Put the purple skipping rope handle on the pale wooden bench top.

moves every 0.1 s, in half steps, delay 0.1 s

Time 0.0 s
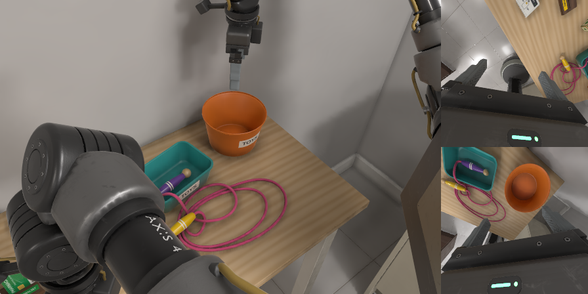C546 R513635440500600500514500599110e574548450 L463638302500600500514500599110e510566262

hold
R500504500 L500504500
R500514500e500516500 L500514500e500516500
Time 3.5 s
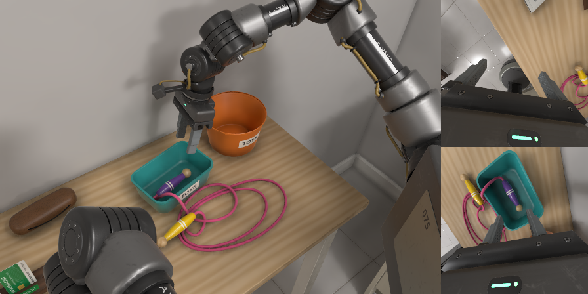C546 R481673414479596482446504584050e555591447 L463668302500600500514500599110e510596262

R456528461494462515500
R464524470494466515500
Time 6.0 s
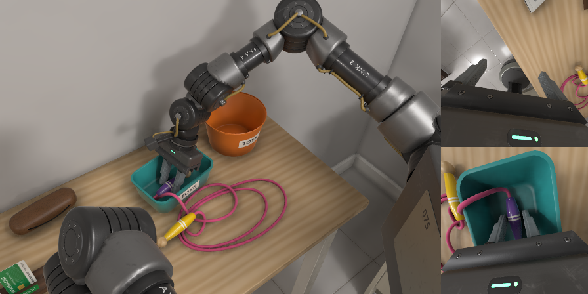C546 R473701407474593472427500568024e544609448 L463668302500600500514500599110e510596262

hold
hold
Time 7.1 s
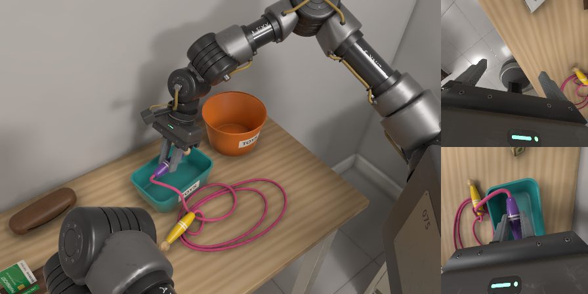C546 R473679407474593473427500568023e550596446 L463668302500600500514500599110e510596262

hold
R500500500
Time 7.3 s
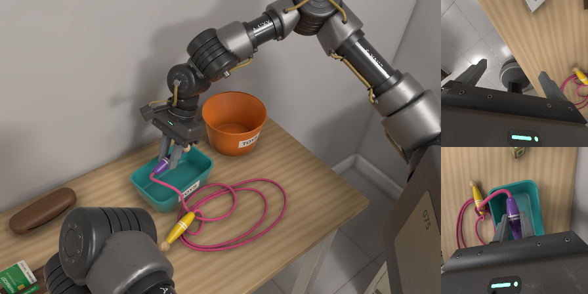C546 R473678407475593472427500568023e549597447 L463668302500600500514500599110e510596262

hold
R504498499
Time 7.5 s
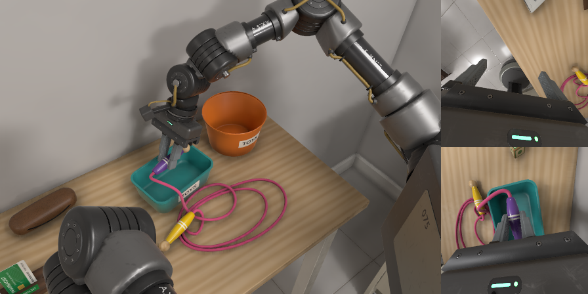C546 R473679407475593472427500568023e550597447 L463668302500600500514500599110e510596262

R521500500
R545500504498502501500
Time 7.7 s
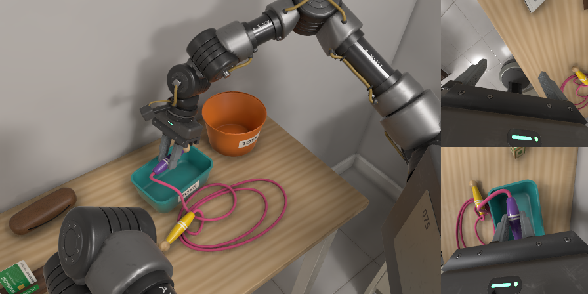C546 R474678406474593473427500568023e550596447 L463668302500600500514500599110e510596262

R570498506497502503500
R587494507495502504500
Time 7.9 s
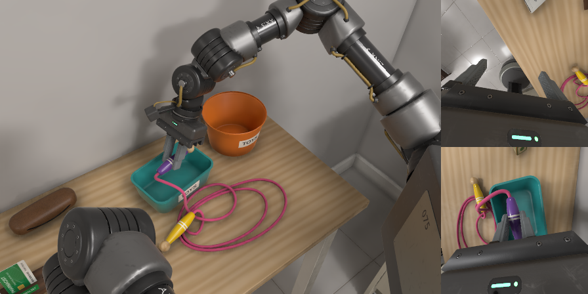C546 R479679407474592472427500569023e556596452 L463668302500600500514500599110e510596262

R603494507
R610496506496502501500
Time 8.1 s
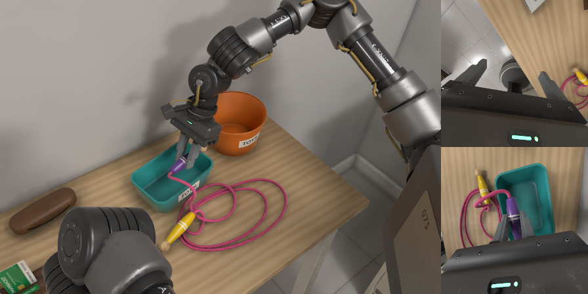C546 R488678408472592471428499569023e563596458 L463668302500600500514500599110e510596262

R616498507496502501500
R617498511497502503500
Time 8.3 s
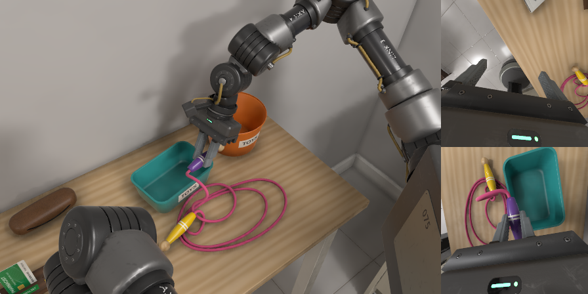C546 R499678408471591470428500570023e572597464 L463668302500600500514500599110e510596262

R616496517497500503500e600532559
R613498528496500501500
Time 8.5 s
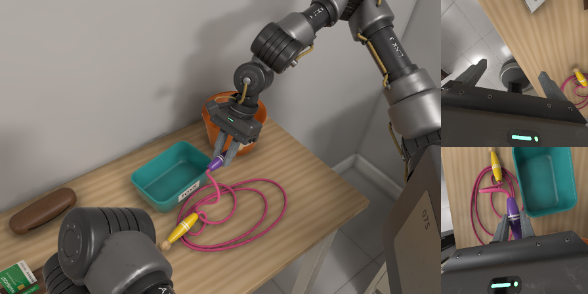C546 R511677410469590470429499570023e583599470 L463668302500600500514500599110e510596262

R607498543496502501500
R601500554498502501500
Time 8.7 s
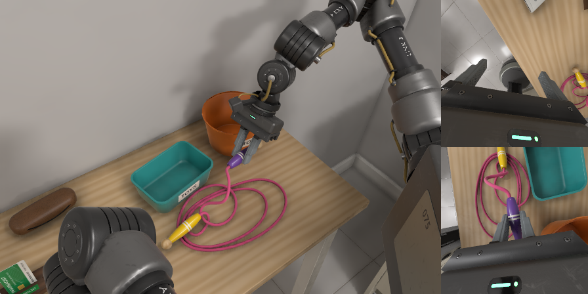C546 R522677413468589468429500570023e594605476 L463668302500600500514500599110e510596262

R596508563498502501500
R587524565498502501500
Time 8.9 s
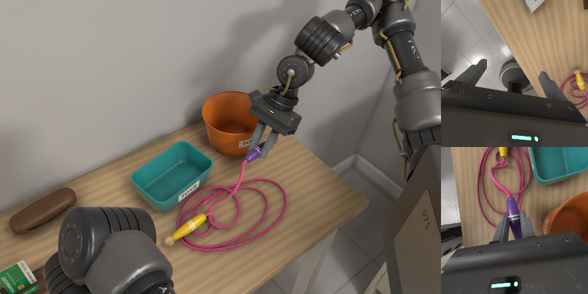C546 R532677419467589468429500571023e606615481 L463668302500600500514500599110e510596262

R568550555496502501500
R545572538
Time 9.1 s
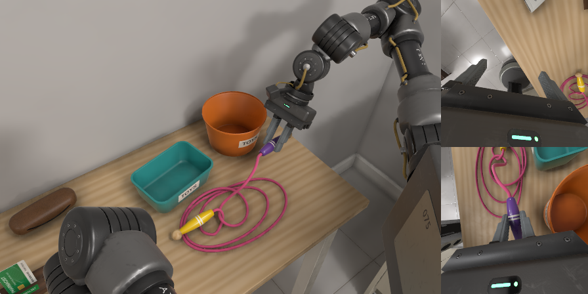C546 R540680425465588467430500572023e615631484 L463668302500600500514500599110e510596262

R522580520498500501500
R509574508500502500500
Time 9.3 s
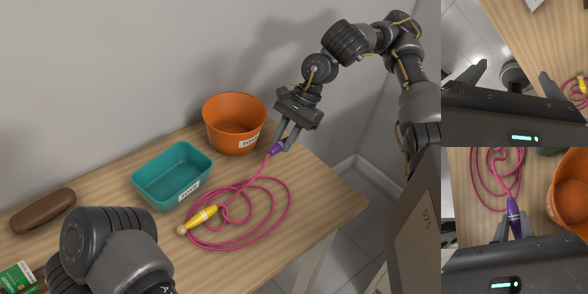C546 R544688428465587465430500572023e618642484 L463668303500600500514500599110e510596262

R503562503500502500500
R501548502
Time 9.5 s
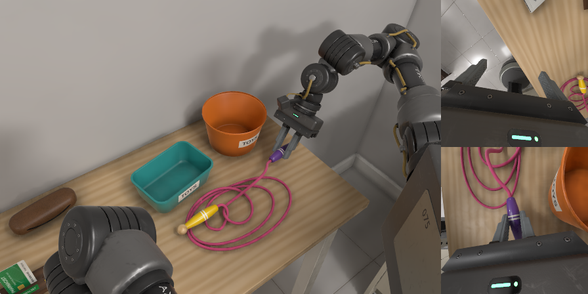C546 R544695429465587465431501572023e620646484 L463668302500600500514500599110e510596262

R501536502
R500524500 L500500500
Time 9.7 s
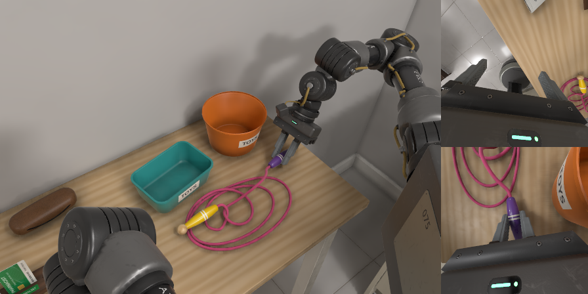C546 R544700429465587465430500572023e620648484 L463668302500600500514500599110e510596262

R500512500
hold
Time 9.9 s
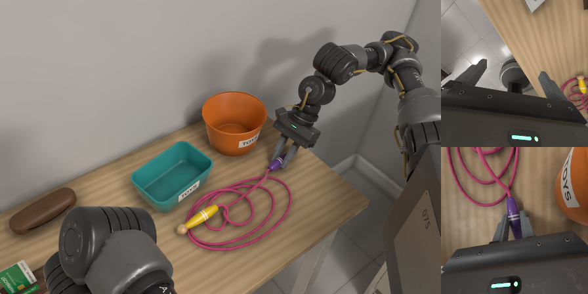C546 R544702429465587465431500572023e620649484 L463668302500600500514500599110e510596262

hold
hold
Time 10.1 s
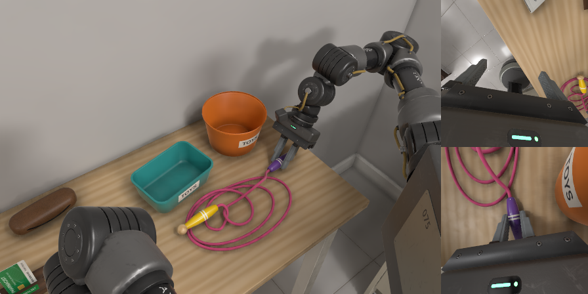C546 R544702429465587466431500572023e620649484 L463668302500600500514500599110e510596262

R500500500500500500521
hold
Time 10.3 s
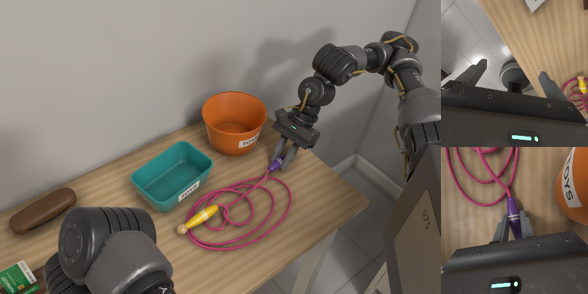C546 R544702429465587466431500572027e620649484 L463668302500600500514500599110e510596262

hold
hold
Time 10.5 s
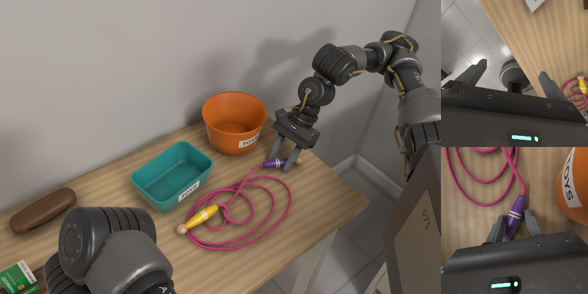C546 R544702429465587466431500572044e620649484 L463668302500600500514500599110e510596262

R502496499
R502476499
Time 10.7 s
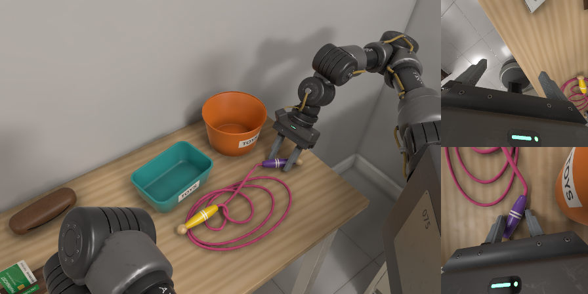C546 R545702429465587466431500572044e620649484 L463668302500600500514500599110e510596262

R500452500
R499426498
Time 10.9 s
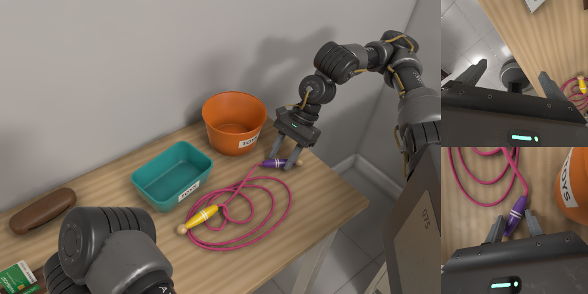C546 R545697429465587466431500572044e620647484 L463668302500600500514500599110e510596262

R499408498
R500396500
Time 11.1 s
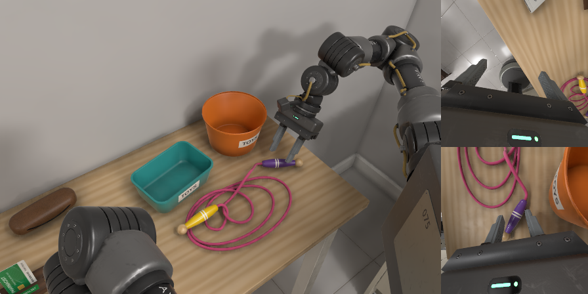C546 R544689429464587466431500572044e619643484 L463668302500600500514500599110e510596262

R502396499
R502430499
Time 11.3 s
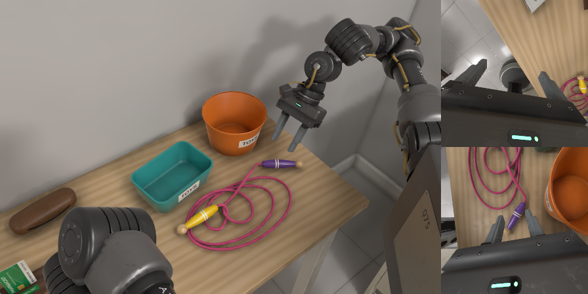C546 R544678429464587466431500572044e618637484 L463668302500600500514500599110e510596262

hold
hold
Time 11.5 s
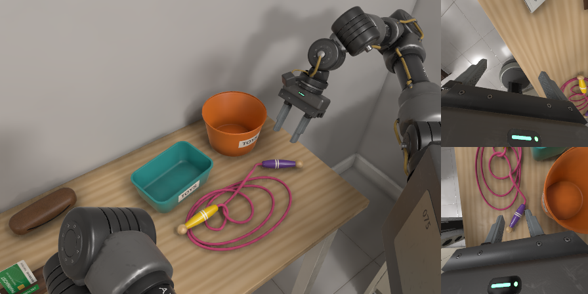C546 R545674429464587466431500572044e618634484 L463668302500600500514500599110e510596262

hold
R500500500
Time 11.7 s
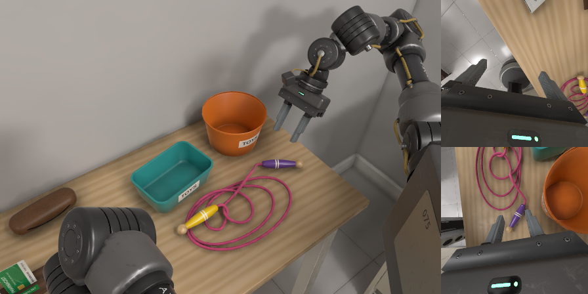C546 R544675429465587466431500572044e618634484 L463668302500600500514500599110e510596262

hold
hold
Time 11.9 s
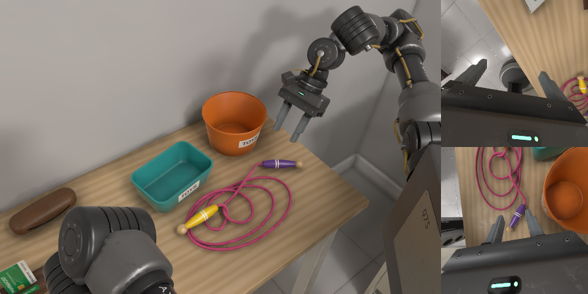C546 R545674429465587466431500572044e618634484 L463668302500600500514500599110e510596262

hold
hold
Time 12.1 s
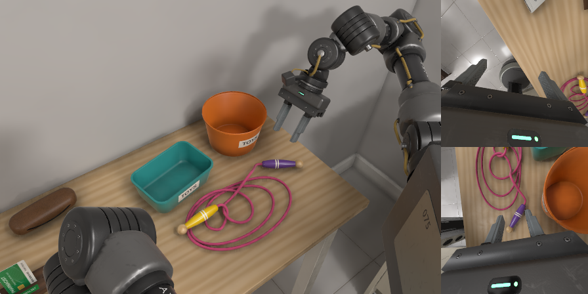C546 R545674429465587466431500572044e618634484 L463668302500600500514500599110e510596262

hold
hold
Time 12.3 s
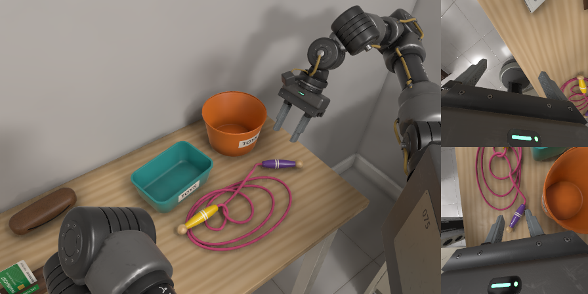C546 R545674429465587466431500572044e618634484 L463668302500600500514500599110e510596262

hold
hold
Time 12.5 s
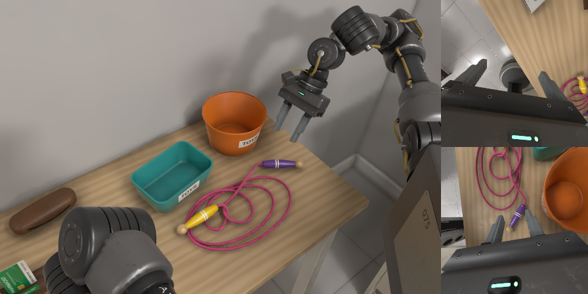C546 R545674429465587466431500572044e618634484 L463668302500600500514500599110e510596262

hold
hold
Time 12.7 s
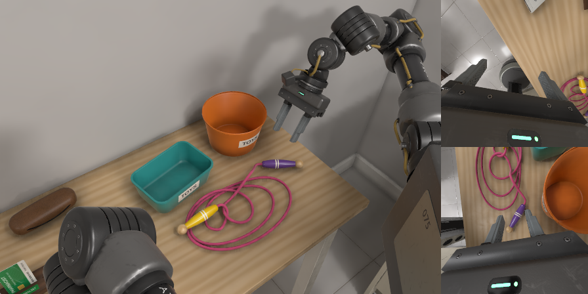C546 R545674429465587466431500572044e618634484 L463668302500600500514500599110e510596262

done
